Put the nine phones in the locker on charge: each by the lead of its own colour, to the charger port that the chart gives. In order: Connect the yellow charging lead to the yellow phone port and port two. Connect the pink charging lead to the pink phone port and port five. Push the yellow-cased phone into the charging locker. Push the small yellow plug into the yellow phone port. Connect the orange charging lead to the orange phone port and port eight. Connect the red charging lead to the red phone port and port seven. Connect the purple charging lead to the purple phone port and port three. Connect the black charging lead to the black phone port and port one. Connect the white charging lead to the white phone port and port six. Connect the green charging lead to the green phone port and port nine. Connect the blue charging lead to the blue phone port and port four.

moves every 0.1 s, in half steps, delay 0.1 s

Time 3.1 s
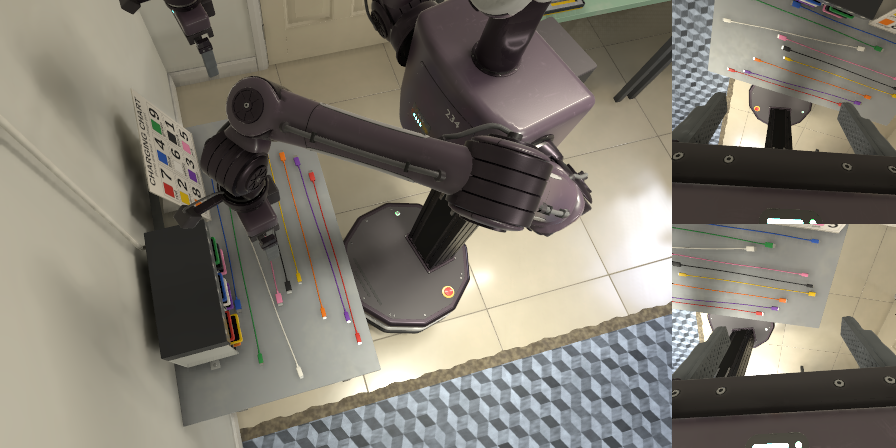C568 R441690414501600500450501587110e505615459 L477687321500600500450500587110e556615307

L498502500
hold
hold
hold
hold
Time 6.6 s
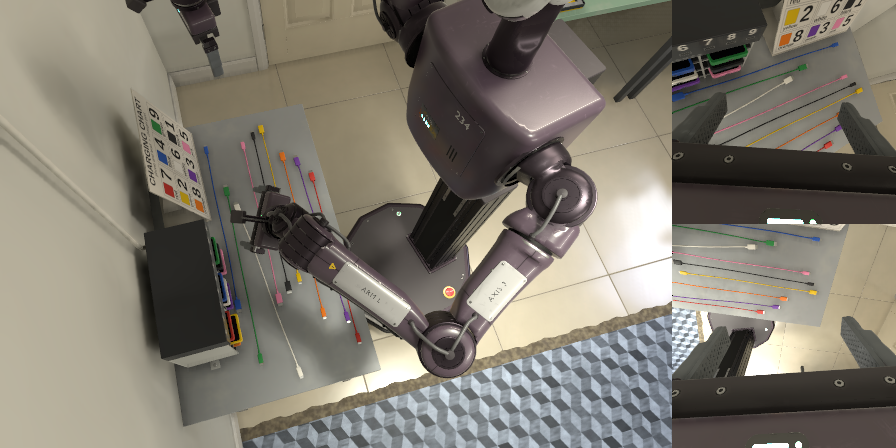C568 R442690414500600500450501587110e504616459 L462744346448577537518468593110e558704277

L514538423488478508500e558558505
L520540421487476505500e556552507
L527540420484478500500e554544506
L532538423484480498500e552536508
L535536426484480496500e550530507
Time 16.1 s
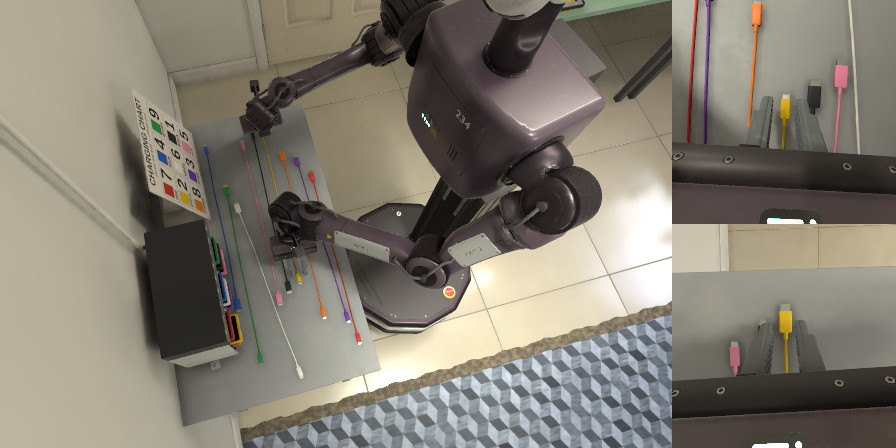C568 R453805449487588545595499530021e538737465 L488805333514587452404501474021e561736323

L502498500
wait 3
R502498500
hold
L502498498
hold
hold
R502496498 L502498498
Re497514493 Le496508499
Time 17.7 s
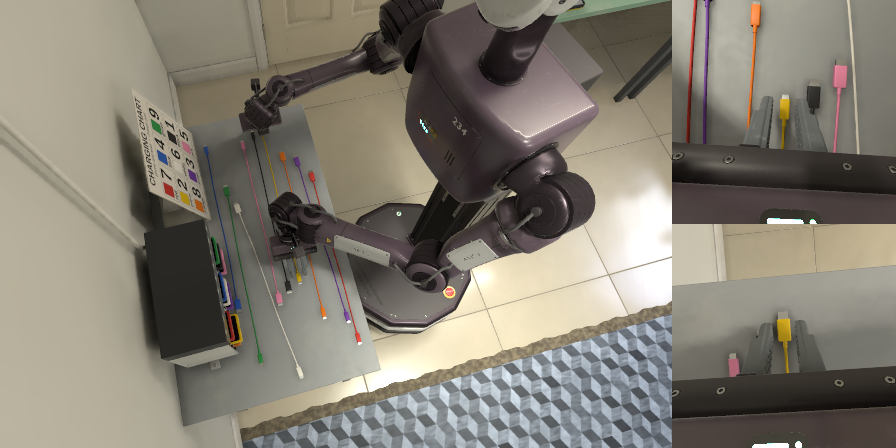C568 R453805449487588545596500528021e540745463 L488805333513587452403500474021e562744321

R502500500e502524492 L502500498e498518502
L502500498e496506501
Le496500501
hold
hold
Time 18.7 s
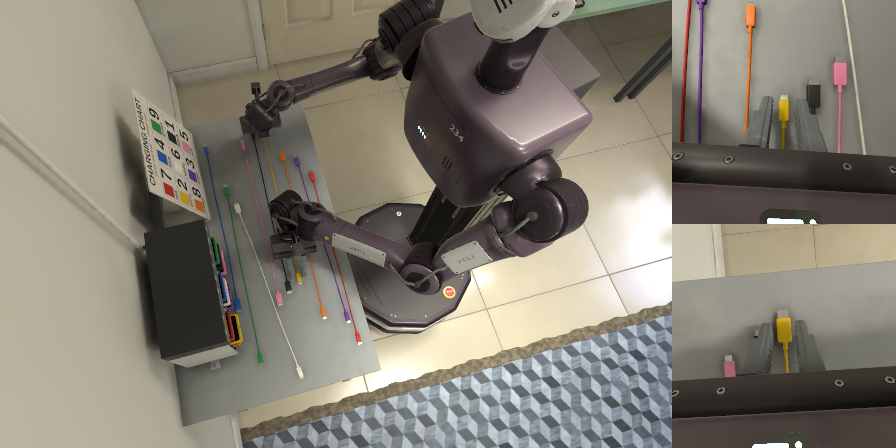C568 R453811449487588545596500528021e539747465 L487809333512581442402500480021e558744322

R502512498500502500500 L502520498496502499500
R503506497 L502514498
R502502498 L502506500
hold
hold
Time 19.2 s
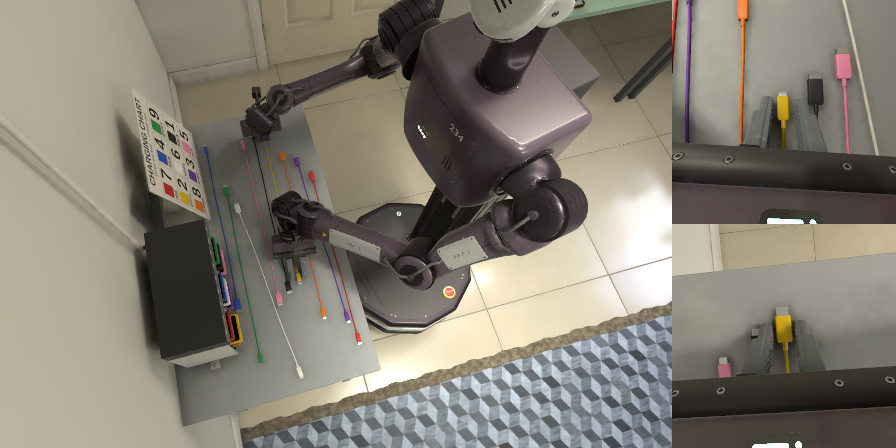C568 R453813449487588545596500527021e538747465 L487813333512579439402500481021e557743324

R504498499500498500479 L502500498500500500479
hold
R502498500500500500500
hold
hold
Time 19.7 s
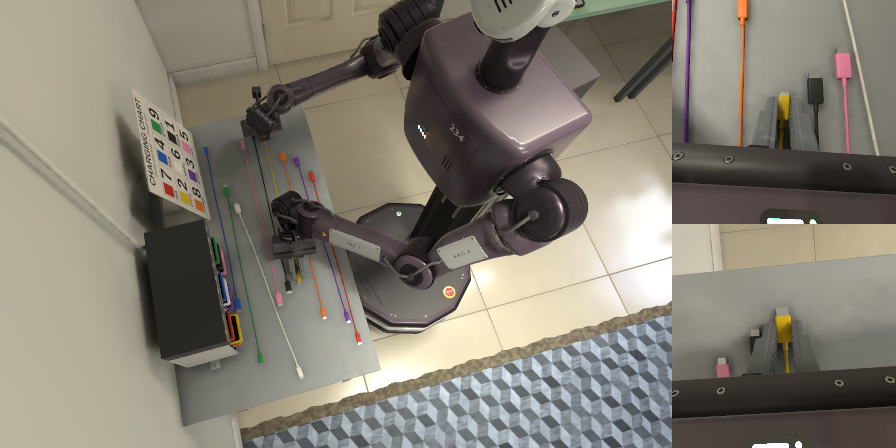C568 R453813449487588545596500528014e538747465 L487813333512579439402500481010e556743324

hold
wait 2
R507480497 L509470504
R513464497 L517442508500504502500
R518454494 L521442499500514502500
R519454488500496500500 L522456486500524500500
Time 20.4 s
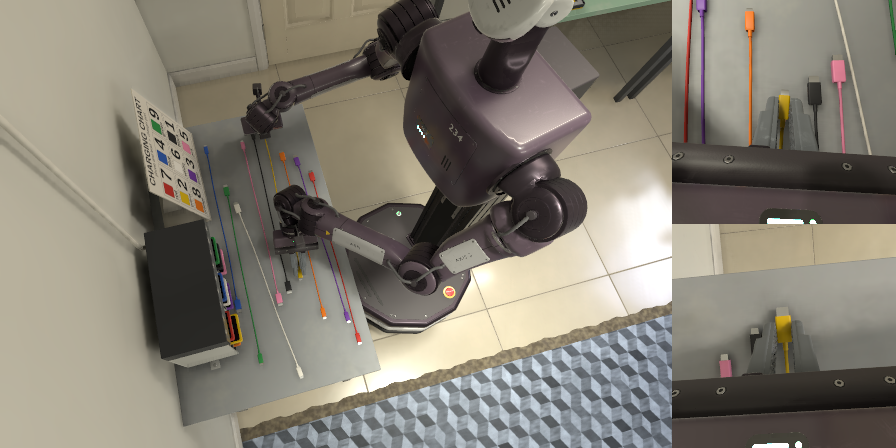C568 R455807449487588545596500528014e541748463 L489804334508579439401499486010e560745319

R518458473500490500500 L518472475500532498500
R520464459500484500500 L515484471498536498500
R521470452500480500500 L513490470498538500500
R520476447500478500500 L515492471500538500500
R521478443498478498500 L515492471500536500500
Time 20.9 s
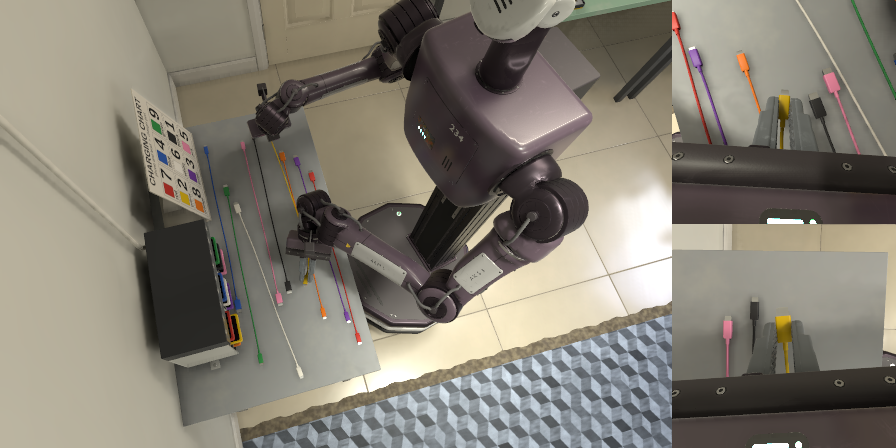C568 R460799439481588543592500540014e545749463 L493800327489579439401500517010e568746307

R521478443498478498500 L515492471500536500500
R519478443498478500500e500504492 L513490470500538500500
R521478443500476500500e498504491 L513490470500538500500
R522478441500476500500 L513492468500536500500
R521478443498478500500 L515492469500536500500
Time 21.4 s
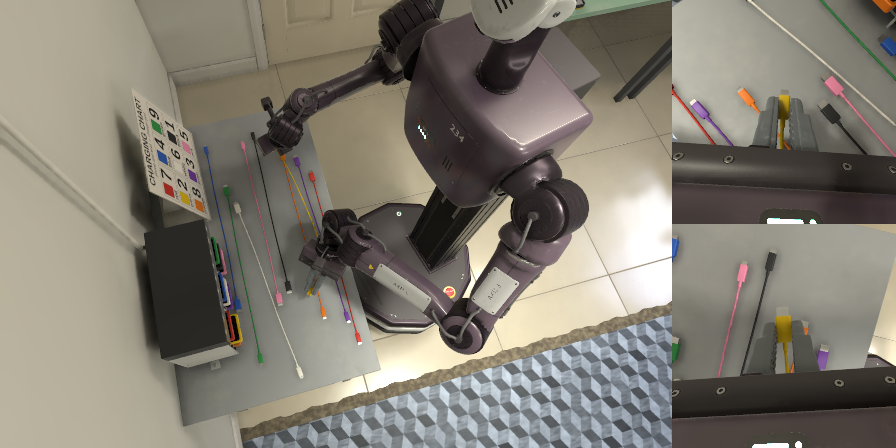C568 R465793424473589537580499560014e546749462 L496798319469579447414500551010e579743291

R521478445498478500500 L515490471502536500500
R521478443498476500500 L513490470502538500500
R521478443498476500500 L513492470500538500500e511436435
R521478443500478498500 L513492472500536500500
R519478443500478498500 L506492473500536500500
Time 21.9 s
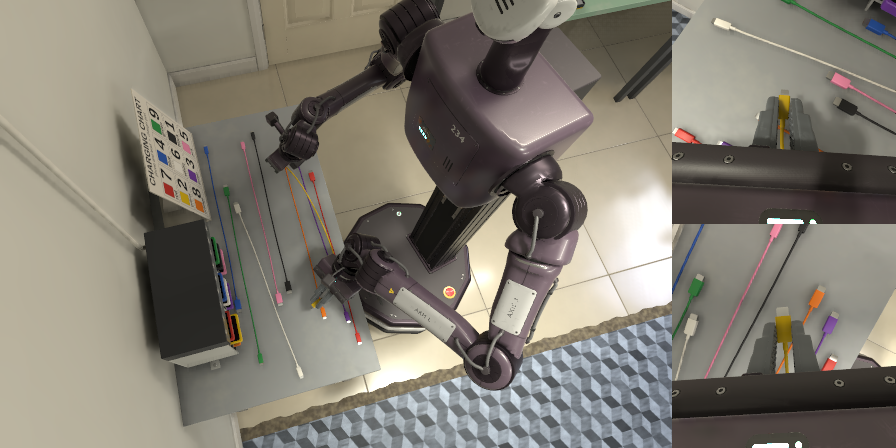C568 R471787408466590529565500576014e545750460 L500795311452578461437500578010e586729274

R519478445498478500500 L495492476500538500500
R521480445498476500500 L469494483500536500500
R521478445498476500500e493512468 L441496489500534500500
R521478445498478498500 L420498490500526500500
R519480445500478498500 L409498485500516500500
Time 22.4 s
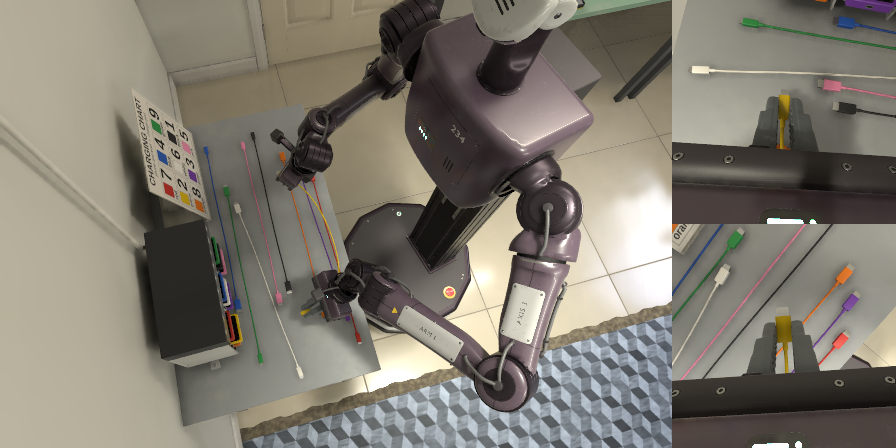C568 R477781391461590520545500589014e542754451 L488794305441578480468500595010e582713264

R519480445500476500500 L410498481500508500500e447502519
R520480447498478500500 L415496478e444500522
R519482455498482498500 L424496481e450502523
R514484464500484498500 L434498483e456504523
R512488474500488500500 L446498486500500500500e463502520
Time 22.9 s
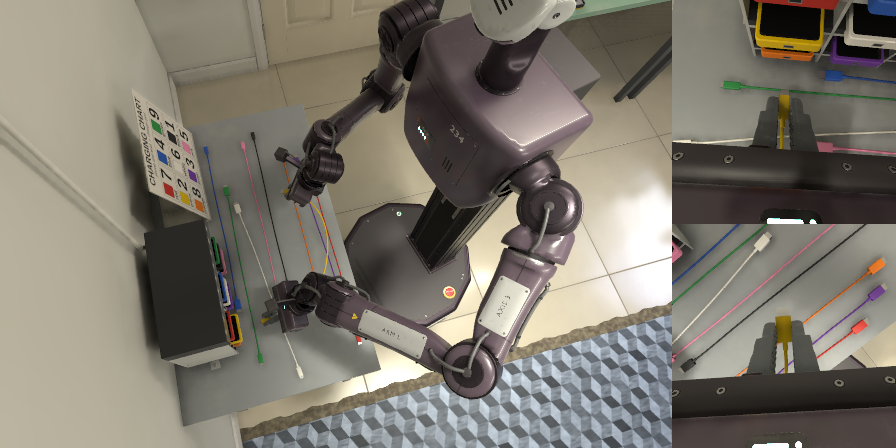C568 R481776377460591512527499596014e540755443 L466794299441579482471500596010e569714270

R508492481500492500500 L460496489e470498516
R504496491 L479496495e483500511
R502498498 L494498499
hold
hold
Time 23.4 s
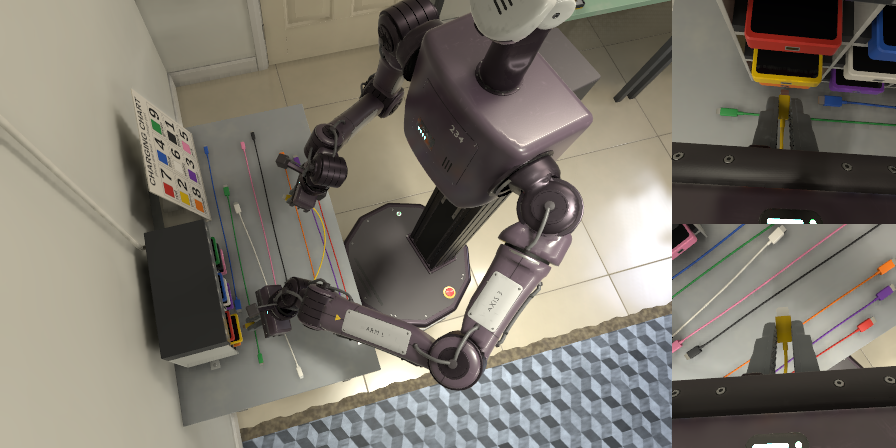C568 R482775374459591511524499597014e540756442 L460794297441579482471500596010e565714272

hold
hold
hold
L502498502
R502500502
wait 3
L498498502
L494498501
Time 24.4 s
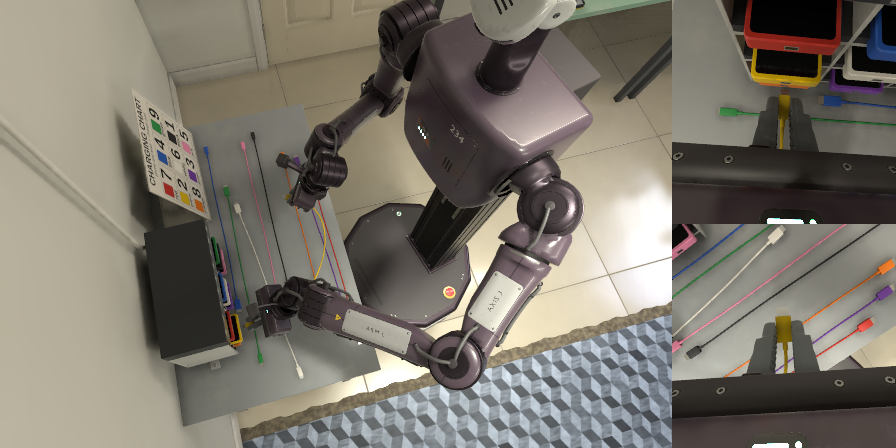C568 R482775374459591511524499597014e540756442 L460794297441579482471500596010e565714272

L490496498
L489498495
L486498497
L486498497
L486498497
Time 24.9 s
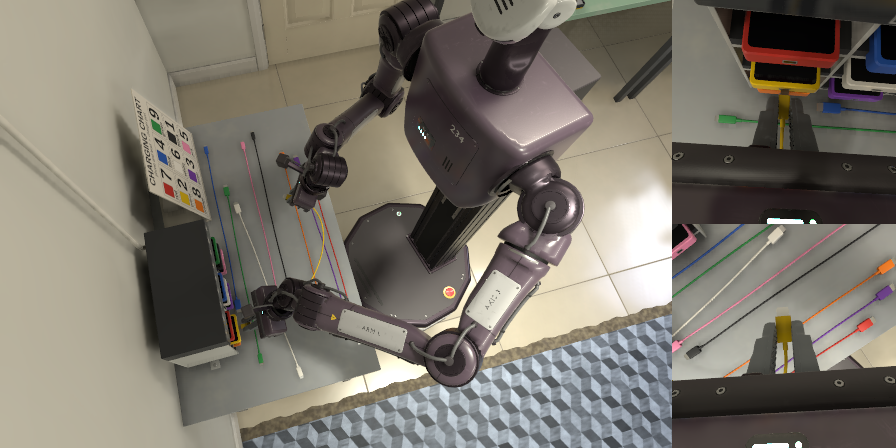C568 R482775374459591511524499597014e540756442 L456794297441579482471500596010e562714274

L486498497
L488498497
L485498494
L481498494
L481496494
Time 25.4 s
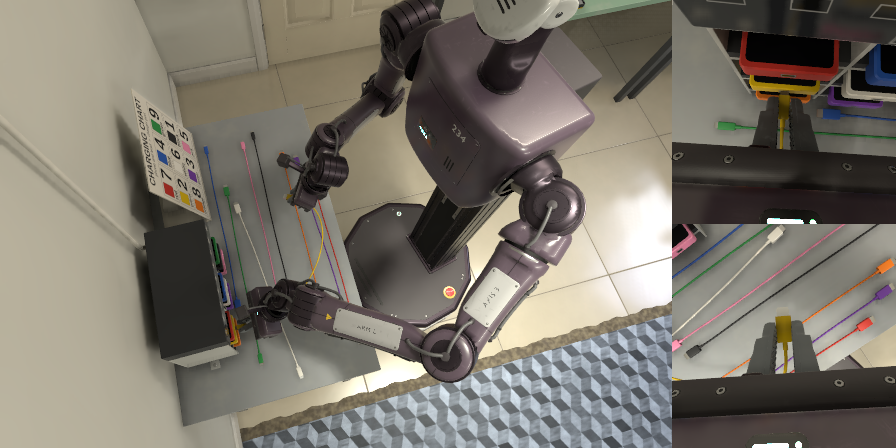C568 R483775375459591511524499597014e540756442 L454794296442579483472500596010e561714275

L483496494
L486496497
hold
hold
L496498499
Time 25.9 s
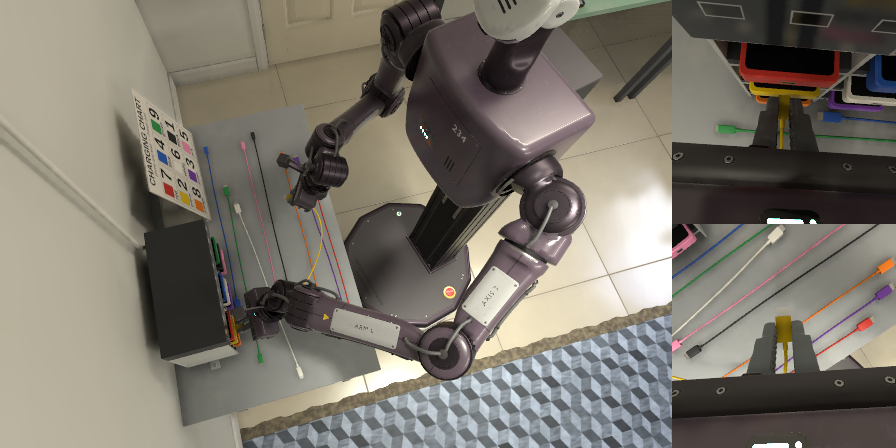C568 R483775374459591511524499597014e540756442 L453794296442580483472500596010e560714276

L502498500501500504511
L503498503
L503498503
hold
hold
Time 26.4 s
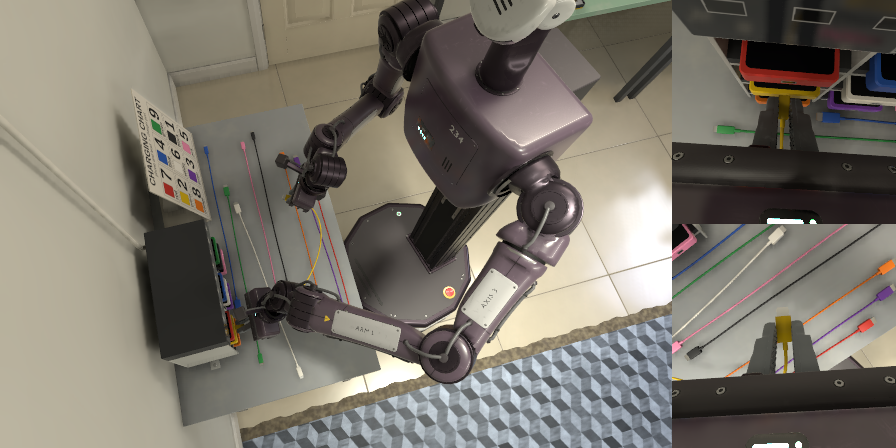C568 R482775374459591511524499597014e540756442 L453794296441579483472500596011e561715275

hold
hold
hold
L519482504
R501496494500498500500 L540468511e522486476
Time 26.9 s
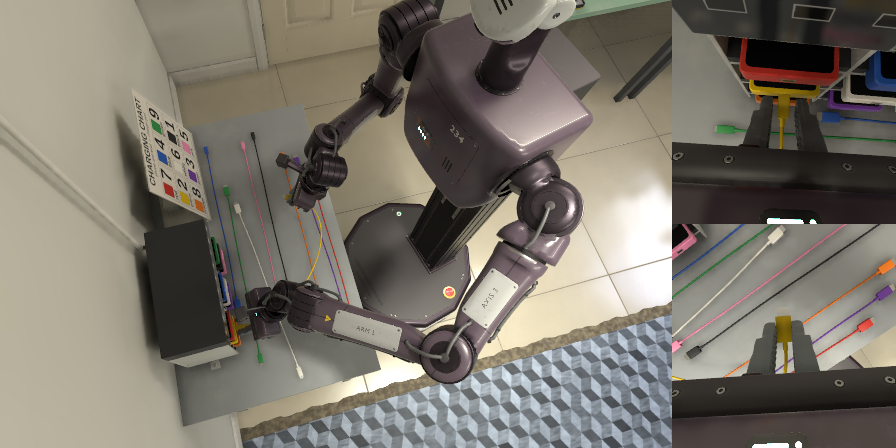C568 R482775374459591511524499597014e540756442 L455793296441579483472500596021e562714273

R504488464500490502500 L565470519e538486470
R508478430500484502500 L587482524e550494470
R507472405500480502500 L597490524e558496470
R508470395500476502500 L599494523500498500500e559496475
R506468393499476504500 L600494511500494500500e563492475
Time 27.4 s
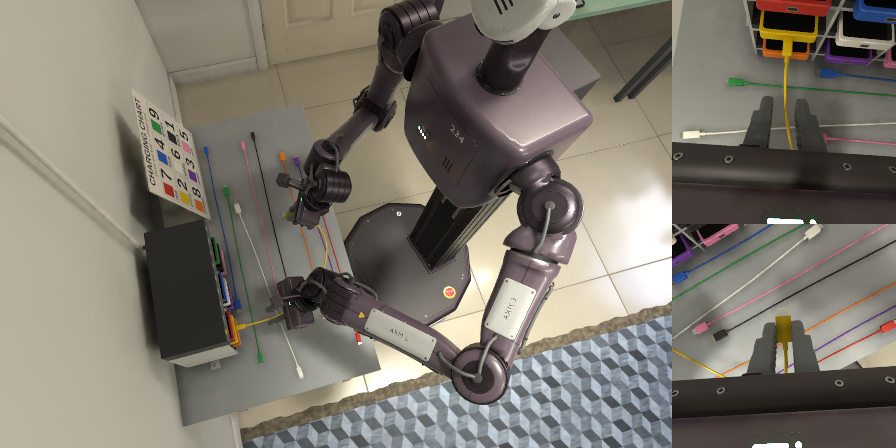C568 R483769355457590504508499600014e533756427 L478788302441579483471500596021e577712265

R506470395499476504500 L600490494500490500500
R499474395500476502500 L592488468500486498500
R494478394498476502500 L580486445500480498500
R483482394498478502500 L570488426500474498500e565472486
R475488396498478502500 L560490415500470498500e558470489
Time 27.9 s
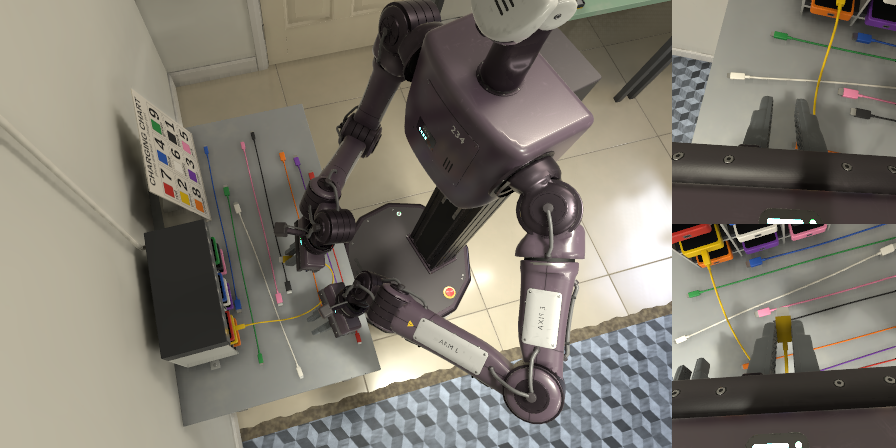C568 R482763325455589495487499599014e522750405 L502785291445579474456499590021e598706259

R468492400498478502500 L551496411498468498500e547476492
R459494409498480502500 L545502412498466498500e536484496
R447498428498486502500 L539506410500464498500e530490497
R434502450498492502500 L537508412500464500500e521490499
R430506467 L536510414500466498500
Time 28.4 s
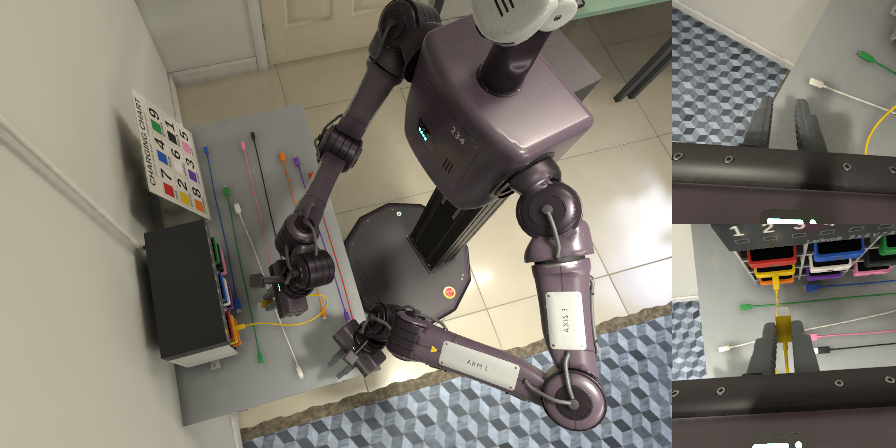C568 R470762301455588488472499596014e508737390 L514786266457580458429500571021e608701258

R430510482 L532508415500466498500
R443516491 L529506429500470500500
R460518495 L523504446500478500500
R480510499 L513500472500488500500
R493502503 L506498493
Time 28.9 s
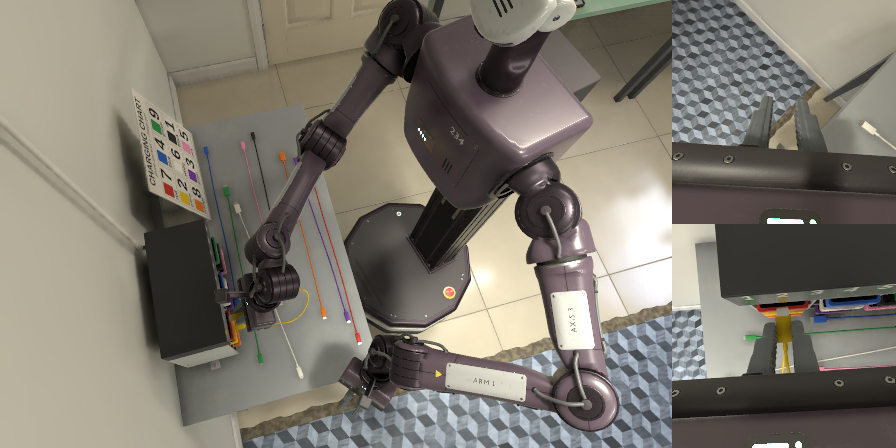C568 R457766297455588487472499596014e501730389 L521788249469581450415499552021e611700258

hold
hold
hold
hold
L499498504
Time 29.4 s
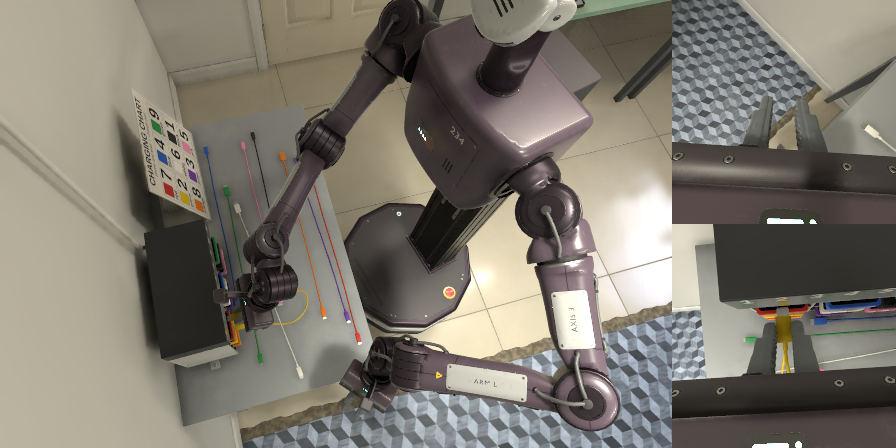C568 R456766297455588487472499596014e501730389 L521788249469581450415500552021e611700258

hold
hold
hold
R497500503 L500498502
R493502503
